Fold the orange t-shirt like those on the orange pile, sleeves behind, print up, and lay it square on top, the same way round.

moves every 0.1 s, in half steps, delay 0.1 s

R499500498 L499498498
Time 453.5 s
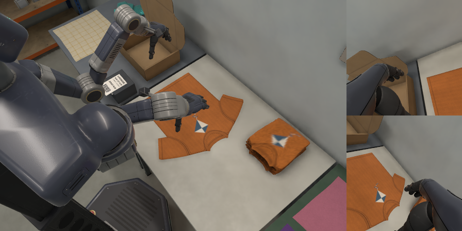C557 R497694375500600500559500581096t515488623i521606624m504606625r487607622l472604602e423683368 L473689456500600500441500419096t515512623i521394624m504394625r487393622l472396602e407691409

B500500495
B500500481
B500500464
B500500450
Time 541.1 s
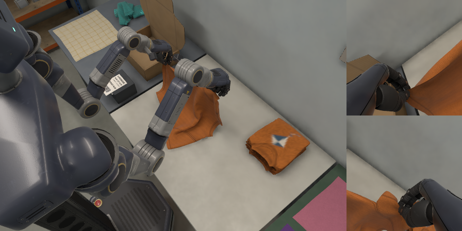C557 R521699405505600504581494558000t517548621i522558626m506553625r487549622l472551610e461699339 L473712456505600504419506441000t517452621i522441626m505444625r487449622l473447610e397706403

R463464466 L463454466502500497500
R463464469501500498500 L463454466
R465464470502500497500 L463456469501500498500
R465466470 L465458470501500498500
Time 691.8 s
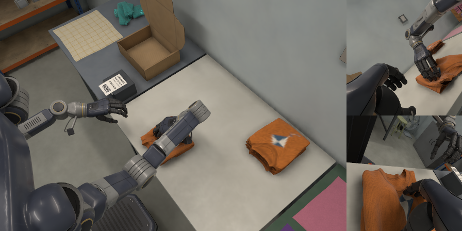C557 R476755387496600501401496516095t516492623i521596626m504606626r487607622l472603603e454709332 L425736405561579507422562492049t515485624i521421625m504421625r487420622l472419610e312712356

hold
Rm501500499
Rt500500499
Rt500500499
Rm500501500
Rt500501501
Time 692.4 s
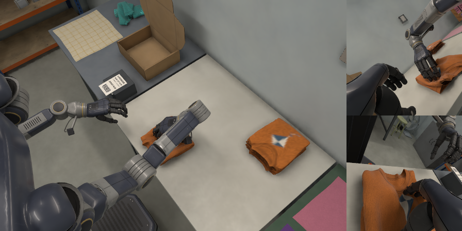C557 R476755387496600501401496516095t516492622i521596626m504607625r487607622l472603603e454709332 L425736405561579507422562492049t515485624i521421625m504421625r487420622l472419610e312713356

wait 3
Rt499500500
Rm500500501
hold
Rt500500499
hold
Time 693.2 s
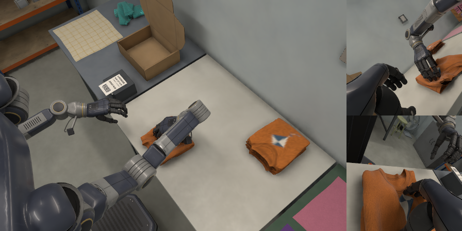C557 R476755387496600501401496516094t516492623i521596626m504606626r487607622l472603603e454709332 L425736405561579507422562492049t515485624i521421625m504421625r487420622l472419610e312712356

hold
R496502495
R494502494
R490504493
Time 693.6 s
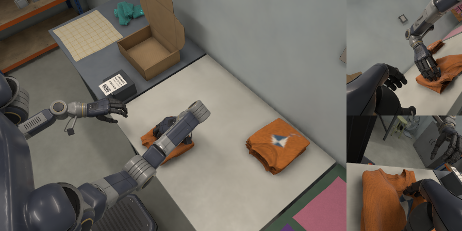C557 R476755387496600501401496516095t515492622i521596626m504606626r487607622l472603603e454710332 L425736405561579507422562492049t515485624i521421625m504421625r487420622l472419610e312713356

R488504492498498499500m500500499
R488502490
R488502490500498500500
R486504488500498500500m500501500
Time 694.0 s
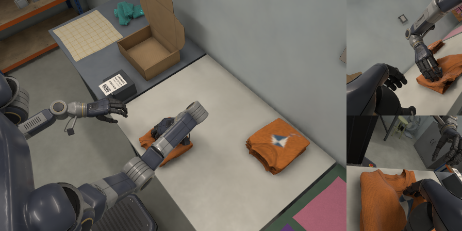C557 R474755385496600500401496515094t515492622i521596626m504606625r487607622l472603603e452712331 L425736405561579507422562492049t515485624i521421625m504421625r487420622l472419610e312712356

R486502488
R483502489500498500500
R483504489500496500500
R484502487
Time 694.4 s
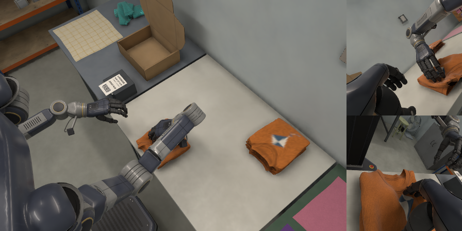C557 R471755384496600501401496514095t515491622i521596626m504606625r487607622l472603603e450714329 L425736405561579507422562492049t515485624i521421625m504421625r487420622l472419610e312712356

R484502487
R484502487498498499500e499514480
R483502486e508516474
R483502486500498500500e505514474
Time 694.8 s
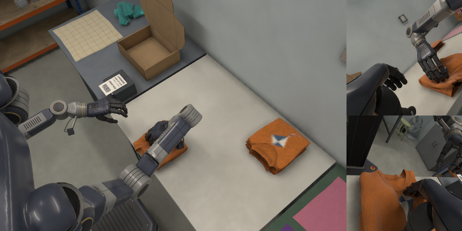C557 R468755381496600500401496512094t515492622i521596626m504606625r487607622l472603603e449717325 L425736405561579507422562492049t515485624i521421625m504421625r487420622l472419610e312713356

R484502487e503512478
R484502487500498500500m501501501e503510481
R483502489t501500500e502510482
R485502490500498500500e501510484
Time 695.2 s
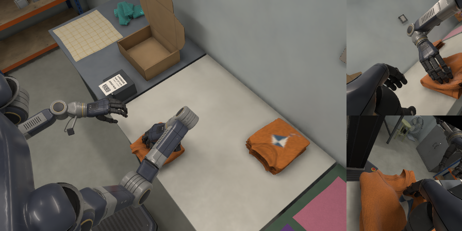C557 R464755379496600500401496511095t515492622i521596626m504606626r487607622l472603603e450719321 L425736405561579507422562492049t515485624i521421625m504421625r487420622l472419610e312712356

R486504488m500501500e500508486
R488502490500498500500e502506487
R489502491e500506488
R491504492499498497500e499506490
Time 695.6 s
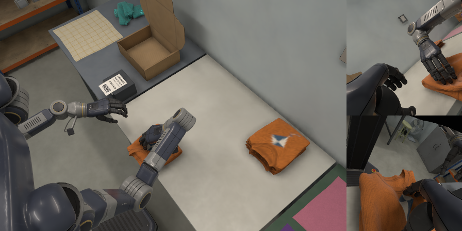C557 R462755378496600500401496510095t516491622i521596626m504606626r487607622l472603603e450721318 L425736405561579507422562492049t515485624i521421625m504421625r487420622l472419610e312713356

R490502493e500504493
R492502494500498500500i500500501
hold
hold
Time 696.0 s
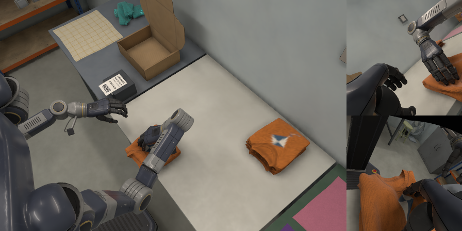C557 R461755377496600500401496509096t516491622i521596627m504607626r487607622l472603603e450722317 L425736405561579507422562492049t515485624i521421625m504421625r487420622l472419610e312712356

Ri500501499m500501499
Ri500503498m500500499
Ri500504498
Ri500504499
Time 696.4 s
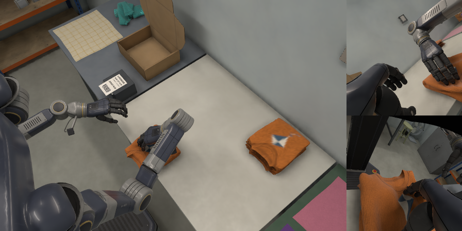C557 R461755377496600500401496509096t516491622i521598626m504607625r487607622l472603603e450722317 L425736405561579507422562492049t515485624i521421625m504421625r487420622l472419610e312713356

hold
Ri501500500
hold
Ri500498501m500499501
Ri500498501
Ri500497501
hold
hold
hold
Rt501501500
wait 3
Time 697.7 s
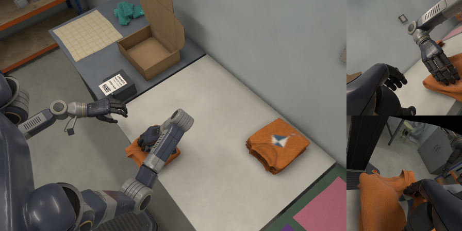C557 R461755377496600500401496509096t516491622i521598626m504606625r487607622l472603603e450722317 L425736405561579507422562492049t515485624i521421625m504421625r487420622l472419610e312712356

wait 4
Ri500499500
hold
R501498498
R501494498e511498495
R501488498e518498490
R499480497501502498500t500500501i500498501e518496490
R499472497500508500500t499497501i500505499e517496489
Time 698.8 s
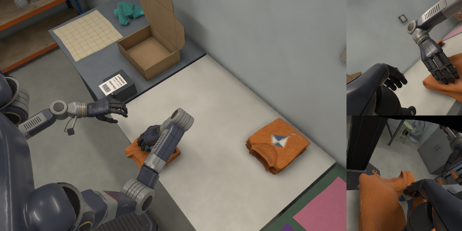C557 R461754377496600500401496509095t517492622i521597626m504606625r487607622l472603603e453721315 L425736405561579507422562492049t515485624i521421625m504421625r487420622l472419610e312713356

R499470497500512500500t499505503i500502500m500497500r500496500l500497502e514498490
R501476496500514500500t499518502i500491499m500488500r500488500l500490505
R502486494501514503500t499516501i500489500r500488500l500490505
R502490494502514504500i500492499m500489500r500488500l500490504
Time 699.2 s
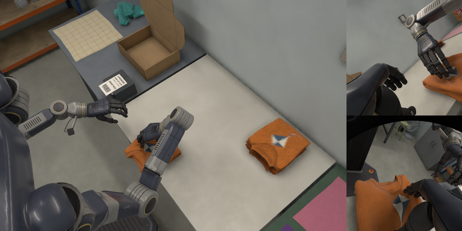C557 R461748376496600500402496519079t515502625i521593627m504599626r487599622l472597606e454722313 L425736405561579507422562492049t515485624i521421625m504421625r487420622l472419610e312712356

R504490493501516503500t500506499i500492499m500488500r500488500l500490502
R503488492501520503500i500497500m500488500r500489500l500496501
R503488492503520502500t500504500i500496500m500495500r500495500l500496500
R502488489503520502500t500505500i500497500r500497500
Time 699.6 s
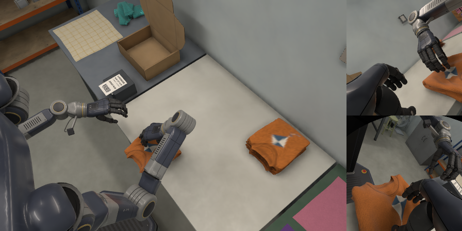C557 R462746375494600502405493532060t515510624i521585626m504584626r487585622l472587609e452723311 L425736405561579507422562492049t515485624i521421625m504421625r487420622l472419610e312712356

R502488489501522503500t501521497i500488499m500496499
R502486489502524504500t500503500i500499500m500498500
R502488489502526504500t500494500
R502488487502526504500t499488501
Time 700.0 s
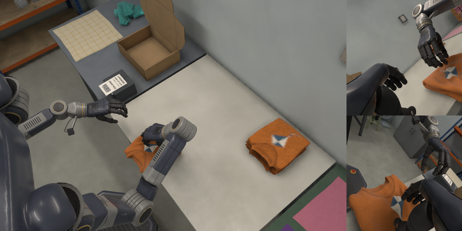C557 R462743373492600505413490548045t515521624i521579625m504582625r487583622l472585609e449726307 L425736405561579507422562492049t515485624i521421625m504421625r487420622l472419610e312713356

R502488487501526506500
R502490487501528506500
R501490484502528504500 Lt500503500i500497500m500497500r500497500l500496500
R502492482507528504500 L499500494
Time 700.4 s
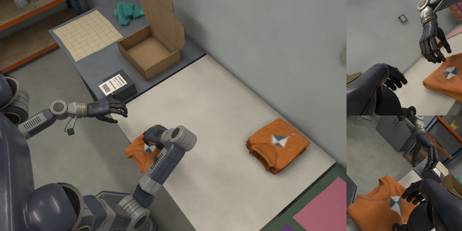C557 R463741371490599508425487565056t515511624i521582626m504583626r487583622l472585609e444729303 L425736405561579507422562492049t515486624i521421625m504421625r487420622l472418610e312713356

R502494479509528504500 L498500489
R500494478511528505500 L497502486499500497500
R499492476511528505500 L497502486
R500492474511528505500 L497502486
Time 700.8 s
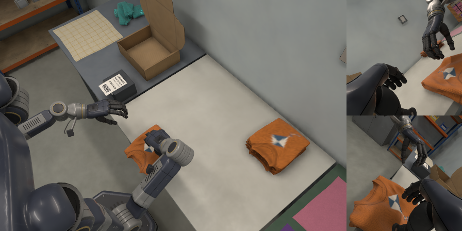C557 R463739367489598518441479578056t515511624i521582626m504583626r487583622l472585609e436732295 L425737403562578506422562492055t515488624i521418625m504418625r487418622l472415610e311711354

R499494473513528506500 L498502484501500498500
R497496472513528506500 L498504484
R495496471511528505500 L498504482499500497500
R494496470511530505500 L496504481501500496500
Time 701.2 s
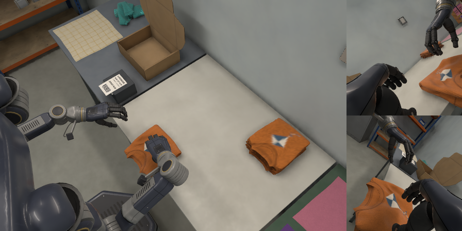C557 R463738362490595529461469587056t515511624i521582626m504583626r487583622l472585609e425734287 L425737400563578507423563492055t515488624i521418625m504418625r487418622l472415610e310709352

R493496471514530504500 L496504481
R492496473513528506500 L497504479
R490496475511528505500 L497504479499500497500
R492498476511528505500 L496504481501500496500
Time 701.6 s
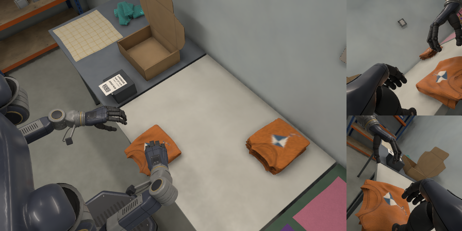C557 R462737356494592540482460590056t515511624i521582626m504583626r487583622l472585609e411732278 L424738396564576507424565492055t515488624i521418625m504418625r487418622l472415610e310707348

R489500476511526505500 L497506479
R485502478513524502500 L498506477499502497500
R486502481513524499500 L497506479
R485504483514522497500 L496504481499500497500
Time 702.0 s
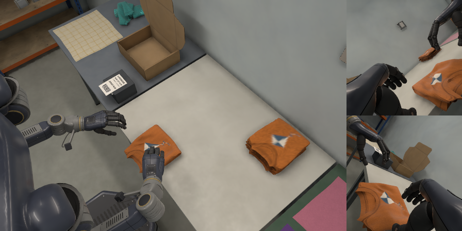C557 R460737351501587549501451587056t515511624i521582626m504583626r487583622l472585609e395726270 L424740391566575507426567492055t515488624i521418625m504418625r487418622l472415610e310705344

R483506482514520497500 L497504479501500496500
R484510480514520497500 L499506480
R485510483514518497500 L498506482501500498500e499490487
R484510485511516498500 L498504482501500498500
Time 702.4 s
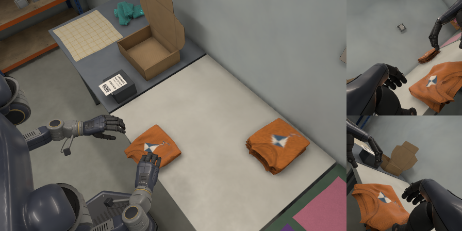C557 R457738348511581557514442580056t515511624i521582626m504583626r487583622l472585609e380716265 L424741387568573507427568493055t515488624i521418625m504418625r487418622l472415610e310703339

R484510485511516498500 L499504483499500497500
R483510486511516498500 L498504484499500497500
R484510487511514498500 L498504484
R486510488508514498500 L499504487501500498500
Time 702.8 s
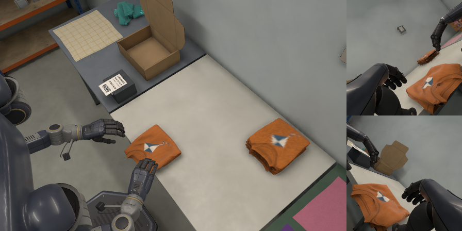C557 R453740345520576562522435573056t515511624i521582626m504583626r487583622l472585609e370707264 L423741383569572507429570492055t515488624i521418625m504418625r487418622l472415610e311701335

R488510490508514498500 L499502487
R487510491508512498500e477472506 L500502488
R488508492508510498500e484478499 L499502490499500497500
R492506494e491486499
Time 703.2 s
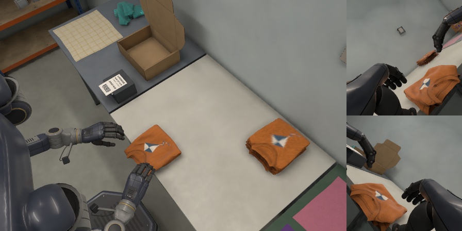C557 R451742342527572564528430566056t515511624i521582626m504583626r487583622l472585609e365700266 L423742381570571508429570493055t515488624i521418625m504418625r487418622l472415610e312700333

R499502497500502500500e498496499
hold
hold
hold
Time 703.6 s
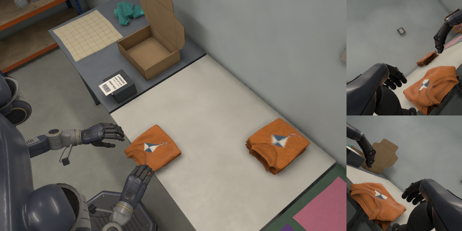C557 R450743342528571564529430565056t515511624i521582626m504583626r487583622l472585609e364700266 L423742380571570507430571492055t515488624i521418625m504418625r487418622l472415610e312700332

hold
hold
R502500501 L501502503
hold
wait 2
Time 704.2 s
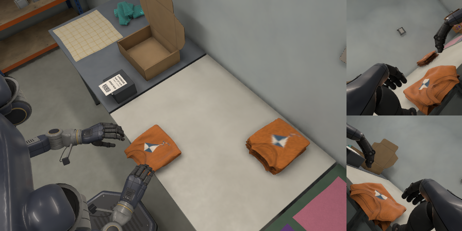C557 R451743342528571564529430565056t515511624i521582626m504583626r487583622l472585609e364700266 L423742381571570507430571492055t515488624i521418625m504418625r487418622l472415610e312700333

R499504502t500493500i500507500m500507500r500507500l501504500 L502502497t500507500i500493500m500493500r500493500l501497500
R498506506503500499500t500490500i500510500m500510500r500510500l501507499e507504490 L506506492t500511500i500489500m500489500r500489500l501494499
R497508508 L508508491501500498500t500509500
R497510508l500503499 L508508491l500495498
R497512508501500498500l499503499e504506498 L508508491
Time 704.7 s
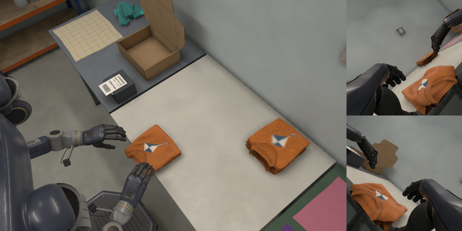C557 R450744343529570565529429564075t515502624i521592626m504592626r487592622l473591608e365701265 L424744379571570508431572493075t515498624i521408625m504408625r487407622l473409609e314701332

R496512509503500499500e507506493 L508512491499500497500
R498514511503500499500 L508512491
R498514511 L511512491499500497500l499497499
R499516509503500499500 L510516492499500497500
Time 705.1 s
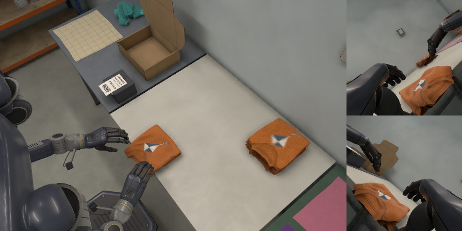C557 R449747346529569566528428563076t515501624i521592626m504592626r487593622l472594607e366702265 L426746377572569508432573493076t515498624i521408625m504407625r487407622l473409608e316702330

R499516509504500498500 L509516494502500497500
R499518509 L509516494
R500520507503500499500 L508518496499500497500
R503522507503500499500e512514500 L507522497
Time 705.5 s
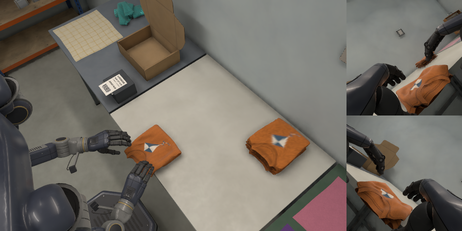C557 R449751348530567568527426561076t515501624i521592626m504592626r487593622l472594607e367705268 L428750375574567508433574493076t515499624i521408625m504407625r487407622l472406607e319704329

R503524507e515516495 L507524500499500497500
R503524507501500498500e513514502 L507524500
R503524507503500499500 L508524503501500498500
R504522508503500499500 L509522504501500496500e511518509
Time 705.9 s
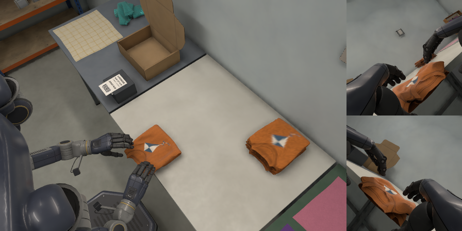C557 R450756349530566569527425560076t515501624i521592626m504592626r487593622l472594607e370708268 L430755375575566508435575493076t515499624i521408625m504407625r487407622l472406607e323707329

R504518508 L511518502e509518511
R506510509501500498500 L513512502
R507506512 L515506503
R510502514 L518502505
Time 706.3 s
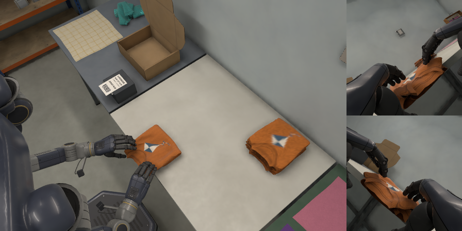C557 R451759351531565570526424559076t515501624i521592626m504592626r487593622l472594607e372711270 L433758376576564508436577493076t515499624i521408625m504407625r487407622l472406607e325710331

R512502518 L520502506
R512502518 L520500506
R512500515 L518500505
R510498514 L517500507
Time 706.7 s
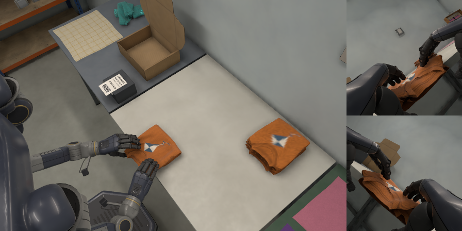C557 R454760355531565570526424559076t515501624i521592626m504592626r487593622l472594607e374713271 L437759377576564508436577493076t515499624i521408625m504407625r487407622l472406607e327713333

R508496513 L516498505
R508496510 L514496504
R506494509 L512494503
R505494511 L509494504
